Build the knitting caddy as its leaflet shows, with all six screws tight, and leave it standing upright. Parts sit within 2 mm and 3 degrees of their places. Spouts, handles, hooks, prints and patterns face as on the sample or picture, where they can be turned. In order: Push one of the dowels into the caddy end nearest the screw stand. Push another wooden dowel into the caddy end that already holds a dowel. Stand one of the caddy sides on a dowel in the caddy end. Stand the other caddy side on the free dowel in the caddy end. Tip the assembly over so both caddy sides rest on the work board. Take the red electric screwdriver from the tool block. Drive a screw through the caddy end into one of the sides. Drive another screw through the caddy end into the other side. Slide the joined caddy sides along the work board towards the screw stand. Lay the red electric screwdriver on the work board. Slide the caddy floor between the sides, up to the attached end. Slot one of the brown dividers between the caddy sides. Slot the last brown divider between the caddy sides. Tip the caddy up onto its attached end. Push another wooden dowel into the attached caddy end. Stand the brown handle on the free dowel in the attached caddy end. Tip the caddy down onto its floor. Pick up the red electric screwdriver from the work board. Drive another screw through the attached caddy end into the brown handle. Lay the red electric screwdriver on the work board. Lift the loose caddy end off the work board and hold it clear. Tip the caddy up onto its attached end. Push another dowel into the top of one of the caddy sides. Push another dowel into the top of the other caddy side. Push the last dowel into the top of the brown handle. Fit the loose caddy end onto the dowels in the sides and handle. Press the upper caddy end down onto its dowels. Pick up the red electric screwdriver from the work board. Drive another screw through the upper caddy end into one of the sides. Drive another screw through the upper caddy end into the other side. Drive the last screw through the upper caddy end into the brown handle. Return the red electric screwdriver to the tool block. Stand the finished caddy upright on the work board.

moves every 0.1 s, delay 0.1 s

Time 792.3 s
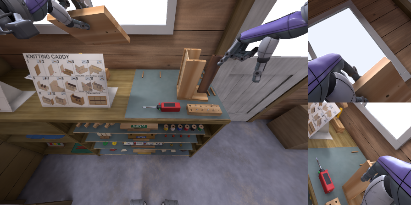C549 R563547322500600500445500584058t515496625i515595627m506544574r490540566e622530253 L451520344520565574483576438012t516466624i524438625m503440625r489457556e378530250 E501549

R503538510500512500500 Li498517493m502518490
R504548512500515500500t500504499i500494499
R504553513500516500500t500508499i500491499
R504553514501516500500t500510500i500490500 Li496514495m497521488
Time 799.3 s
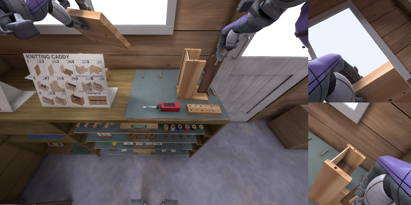C549 R562546352500600500500500600000t515537625i516556626m506544567r490541560e607529278 L451520344520565574483576438012t512466624i525441624m509439626r489457556e378530250 E501549

R487494547
R486499550 Lt506464483m497522487
R485501551
R486502551
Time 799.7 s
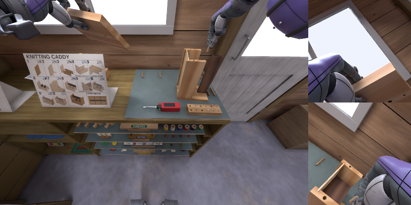C549 R556544371500600499500501600000t515537625i516556626m506544567r490541560e591526292 L451520344520565574483576438012t512467624i525441624m505439625r489457556e378530250 E501549

R486504550 Lt506464483m501520489
R487506547
R491511535
R494514524 Li497515494m505515492
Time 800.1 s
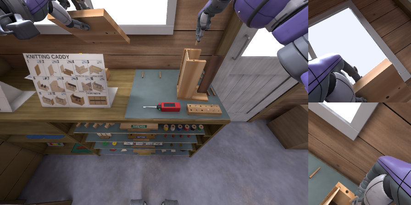C549 R550545391500600498500502600000t515537625i516556626m506544567r490541560e570522301 L451520344520565574483576438011t515467625i524439625m500442624r489457556e378530250 E501549

R498514513
R500511505
R501506501
Lt502463482i498516493m502517490
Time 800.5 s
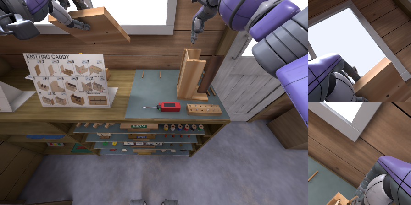C549 R549551396500600499500501600000t515537625i516556626m506544567r490541560e566523302 L451520344520565574483576438012t516467625i524439625m503442624r489457556e378530250 E501549

hold
hold
R501503499
R501505498
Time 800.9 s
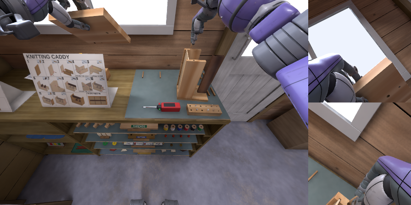C549 R549551396500600500500500600000t515537625i516556626m506544567r490541560e567523302 L451520344520565574483576438012t515467625i525440624m503441624r489457556e378530250 E501549

hold
hold
hold
R500502500
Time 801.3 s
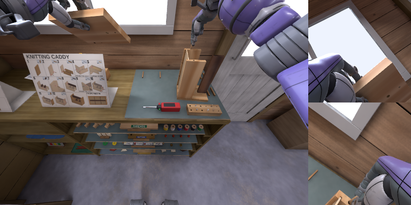C549 R549552395500600500501500600000t515537625i516556626m506544567r490541560e568524302 L451520344520565574483576438012t515467625i525440624m503441624r489457556e378530250 E501549

R501503500
R501504500
R500503500
hold
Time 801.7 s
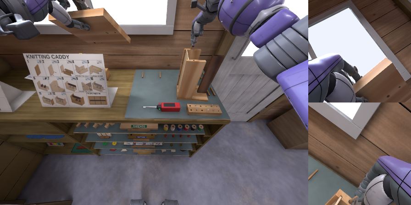C549 R549553395500600500500500600000t515537625i516556626m506544567r490541560e568525302 L451520344520565574483576438012t515467625i525440624m503441624r489457556e378530250 E501549

R500501499
Rt502506498i500495499r500501499
hold
Rt501504499i500496499 Lt501463483i496516494
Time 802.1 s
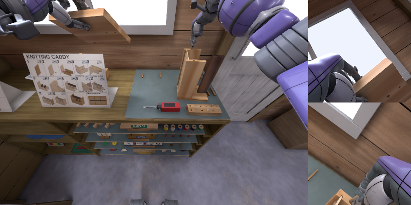C549 R549553395500600500500500600000t516538624i516557626m506544567r490542559e569525302 L451520344520565574483576438012t515467625i525440624m503441624r489457556e378530250 E501549

Rt500501500i501498499r500499501
Rt500499500i501500499r500499501
Rt500498500i500501500
R500501500t500498500i500502500
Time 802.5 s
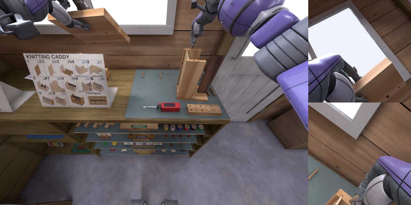C549 R549553395500600500501500600000t515537625i516558626m506544567r490541560e569525302 L451520344520565574483576438012t515467625i523439625m503441624r489457556e378530250 E501549

Rt500497500i500502500
Rt500494500i499505500m500500501r500500501
Rt500495500i499504500m500500502r500500503
Rt500497500r500499504
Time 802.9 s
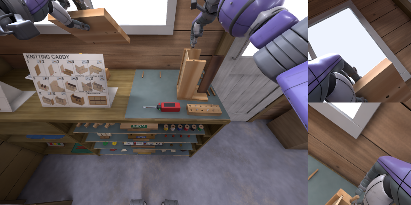C549 R549554395500600500501500600006t515532625i516562626m506544568r490541561e569526302 L451520344520565574483576438012t515467625i523440625m503441624r489457556e378530250 E501549

Rm500500502r500499504
Rm500500502
Rm500500502r500500502
Rm500500502
R500496500m500500502
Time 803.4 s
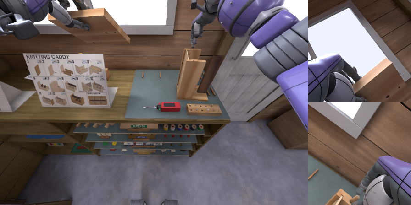C549 R549554395500600500500500600007t515531625i516563626m506544571r490540566e569526302 L451520344520565574483576438012t515467625i523440625m503441624r489457556e378530250 E501549

R500493499m500500502
R499490495m500500502e506493498
R499489492m500500502
R500492491 Lt501463482i498517493
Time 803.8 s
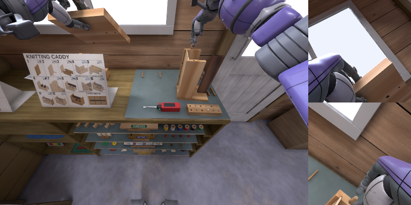C549 R549550394500600500501500600007t515531625i516563626m506543573r490540566e571523301 L451520344520565574483576438012t515467625i523440625m503441624r489457556e378530250 E501549

R499495492
hold
hold
hold
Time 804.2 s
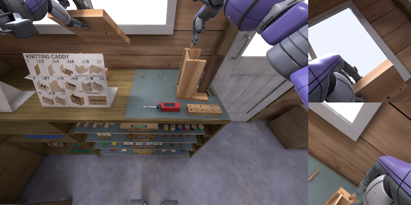C549 R549548391500600500501500600007t515531625i516563626m506543574r490540566e573523300 L451520344520565574483576438012t513467625i524440625m503440625r489457556e378530250 E501549

R500502500
R501504500
R501507500
R500508501
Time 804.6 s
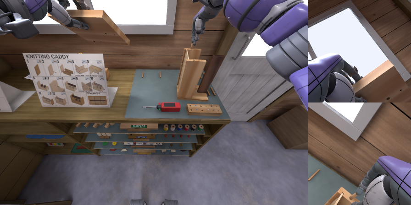C549 R549550391500600500501500600007t515531625i516563626m506543574r490540566e574524300 L451520344520565574483576438012t513467625i524440625m503440625r489457556e378530250 E501549

R500510500
R500513500
R500515500
R500517500
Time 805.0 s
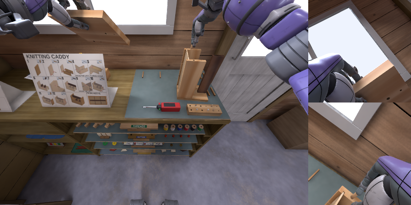C549 R549552392500600501501499600007t515531625i515562625m506543574r490540566e575526300 L451520344520564574483576438012t513467625i524440625m503440625r489457556e378530251 E501549

R500518500i500501500
R500519500
R500519499 Lt504463482i496517492m502519489
R500518499i499502501
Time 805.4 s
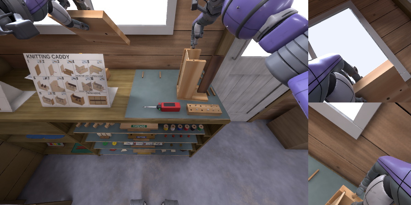C549 R549553392500600503501497600006t515531625i516561624m506544574r490540566e576527300 L451520344520564574483576438012t513467625i524440625m503440625r489457556e378530251 E501549

hold
Ri499503502 Li498517493m505520488
hold
hold
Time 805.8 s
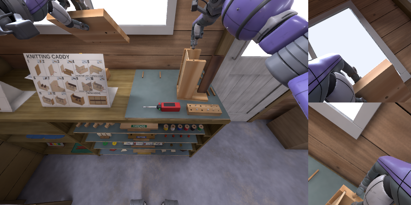C549 R549554392500600503501497600006t515531625i515561625m506544574r490540566e576527300 L451520344520564574483576438012t513467625i523440624m503441624r489457556e378530251 E501549

Ri499504501 Lm501518491
hold
hold
R500514500i499504501
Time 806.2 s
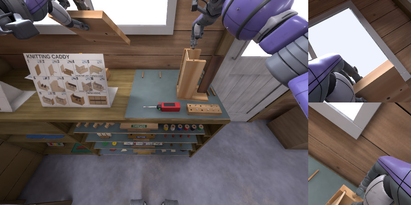C549 R549554392500600503501497600006t515531625i515561625m506544574r490540566e576527300 L451520344520564574483576438012t513467625i524441624m503441625r489457556e378530251 E501549

R500509500
R500502500i499505502
R500493499
R500485499
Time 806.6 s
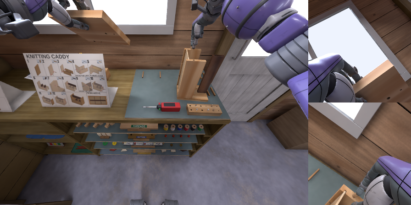C549 R549553392500600501501499600008t515531625i515564626m506544574r490540566e574526300 L451520344520565574483576438012t513467625i524441624m503441625r489457556e378530250 E501549

R500479499i500498499 Lt504463482i496517492m502519489
R499483500
R500490500i501497499
R500496500 Li498517493m504520489
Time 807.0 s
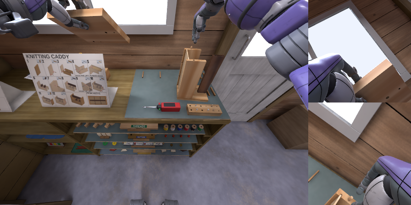C549 R549546392500600500500500600007t515531625i515563626m506544574r490540566e572522300 L451520344520564574483576438011t513468625i522440624m500442624r489457556e378530250 E501549

hold
R500500500 Lm503519490
R500500500 Lm499515492
Lm497514493
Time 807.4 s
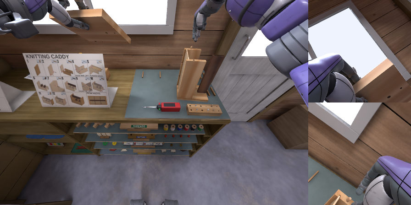C549 R549545392500600500501500600007t515531625i516562626m506544574r490540566e571522300 L451520344520565574483576438012t515468625i522441624m508441625r489457556e378530250 E501549

R500502500
R500505500
R500508500 Lt503462482i499516493m499517491
R500510500
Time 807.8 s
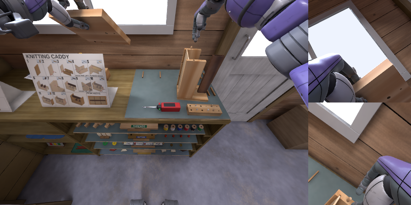C549 R549546392500600500500500600007t515531625i516562626m506544574r490540566e572523300 L451520344520565574483576438012t514467625i521440624m506440625r489457556e378530250 E501549

R501511500
R501510500
R500510500
R500510500
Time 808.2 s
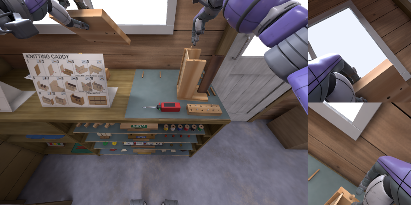C549 R549551392500600500500500600007t515531625i516562626m506544574r490540566e573525300 L451520344520565574483576438012t514467625i522440624m505440625r489457556e378530250 E501549

R500510500
R500509500
R500509499
R500513499e504504499
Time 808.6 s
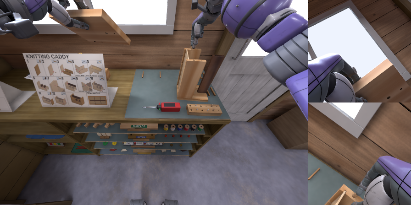C549 R549553392500600501500499600007t515531625i516562626m506544574r490540566e575527300 L451520344520564574483576438012t514467625i522440624m505440625r489457556e378530250 E501549

R500516500
R501519500i500501500
R501520499
R501520499
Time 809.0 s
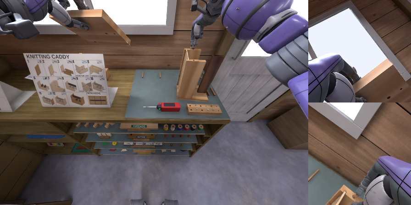C549 R549554393500600503500497600006t515531625i516561625m506544574r490540566e576528300 L451520344520564574483576438012t514467625i522440624m505440625r489457556e378530251 E501549

Ri499502501
R500519499
hold
Ri499503502
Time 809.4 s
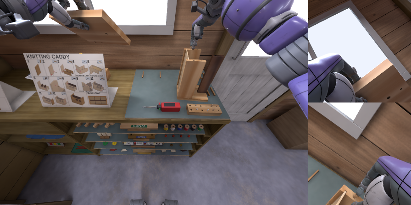C549 R549554393500600504501496600006t515531625i516561624m506544574r490540566e576528300 L451520344520564574483576438012t514467625i522440624m505440625r489457556e378530251 E501549

Lm500518490
hold
hold
R501515500 Lt504463482i498515494m496516492
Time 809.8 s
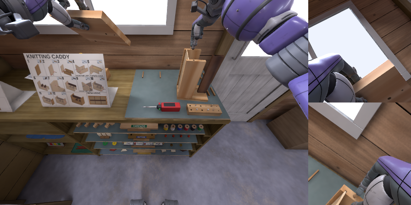C549 R549554392500600503501497600007t515531625i515562625m506544574r490540566e576528300 L451520344520564574483576438012t514467625i522441624m510440625r489457556e378530251 E501549

R501508500
R500500499
R500491499 Lt505463482m499519490
R501482500
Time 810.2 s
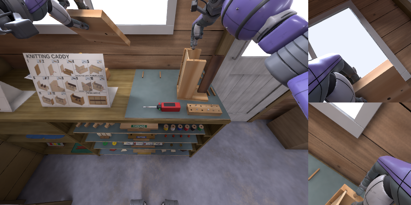C549 R549554392500600501501499600007t515531625i515563626m506544574r490540566e574526300 L451520344520565574483576438012t513467624i522440625m506440625r489457556e378530250 E501549

R500478499i500499500
R499482499i500499499 Lt505463482m496517491
R500489500
R500495500i500499499
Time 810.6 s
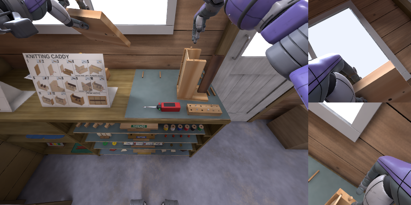C549 R549546392500600500500500600007t515531625i515563626m506544574r490540566e572522300 L451520344520564574483576438012t514467625i522441624m509440625r489457556e378530250 E501549

R500499500
hold
hold
hold
Lt506463482m496518490
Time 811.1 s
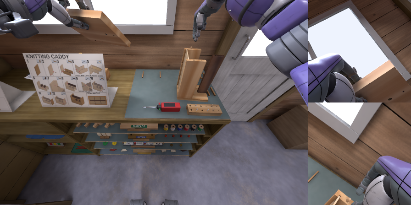C549 R549545392500600500501500600007t515531625i515562625m506544574r490540566e571521300 L451520344520565574483576438012t514467625i522441624m509440625r489457556e378530250 E501549

R500501500
hold
R500501500
R500501500
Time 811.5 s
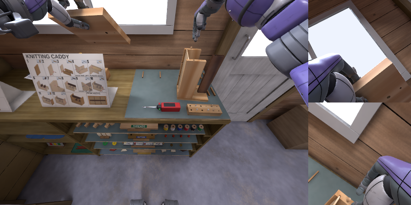C549 R549545392500600500500500600007t515531625i515562625m506544574r490540566e571521300 L451520344520565574483576438012t515467625i522440625m506440625r489457556e378530250 E501549

hold
R501501499t500499499i500502500
R504500493500498500500
R510500485500496500500t500499500
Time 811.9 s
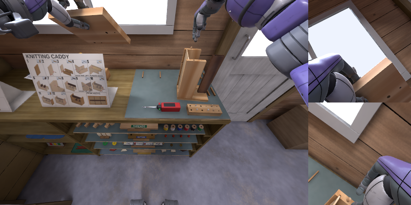C549 R549545391500600500499500600008t515530624i515563625m506544574r490540566e573522300 L451520344520565574483576438012t515467625i522440625m506440625r489457556e378530250 E501549

R518500474500492500500
R525501464500489500500e550511476
R529502458500487501500
R528506457499487501500
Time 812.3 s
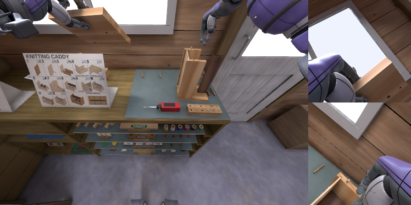C549 R559546377500600501485499599009t515530624i515563625m506544574r490540566e593527291 L451520344520564574483576438012t515467625i522440625m506440625r489457556e378530250 E501549

R525517462499488500500
R522527468499490500500
R518538473499491500500
R515545477499493500500
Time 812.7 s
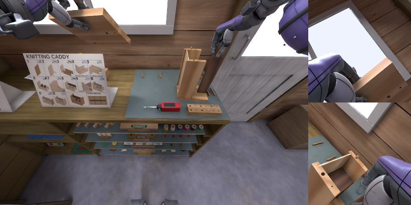C549 R568556363501600501470500595009t515530624i515563625m506544574r490540566e608535278 L451520344520565574483576438012t515467625i522440625m506440625r489457556e378530250 E501549

R515550478499493501500e522517470 Lt504463482m499519490
R514549479499493501500
R514548479500494500500
R515549478500494500500 Lt503463482m495517491
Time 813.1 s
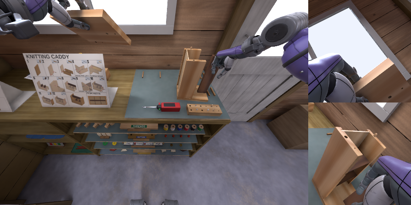C549 R575578353500600500461500592009t515530624i515564625m506544574r490540566e616542265 L451520344520565574483576438012t516467625i522440625m510440625r489457556e378530250 E501549

R515549479500493500500
R514548480500493500500
R511548483500495500500 Lm498518490
R508545487500496500500
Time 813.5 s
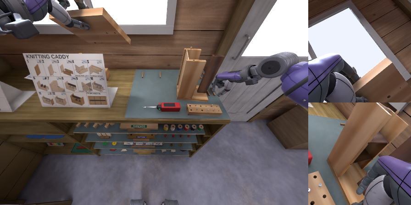C549 R580598345500600500452500588009t515530624i515564625m506544574r490540566e620547255 L451520344520565574483576438012t516467625i522440625m508440625r489457556e378530250 E501549

R505534492
R503522497
R501511499
hold
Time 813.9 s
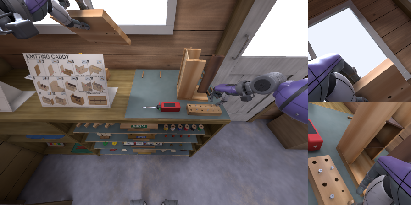C549 R582609343500600500451500587009t515530624i515564625m506544574r490540566e620549254 L451520344520565574483576438012t516467625i522440625m510440625r489457556e378530250 E501549

hold
Li499515494m495519490
hold
hold
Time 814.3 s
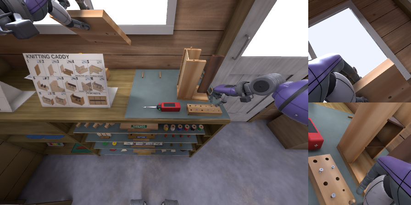C549 R582609343500600500451500587009t515530624i515564625m506544574r490540566e620549254 L451520344520565574483576438012t516467625i524441625m511440625r489457556e378530250 E501549

hold
R500499500
hold
hold
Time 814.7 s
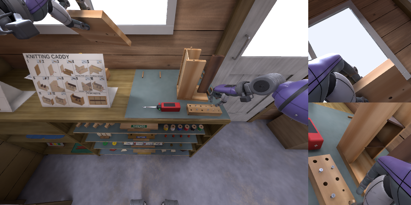C549 R582609343500600500451500587009t515530624i515564625m506544574r490540566e620549254 L451520344520565574483576438012t516467625i524441625m510440625r489457556e378530250 E501549

Lt504463482i497514495m495520489
hold
R500501500
R500504500 Lt505463482i497516494m501518490
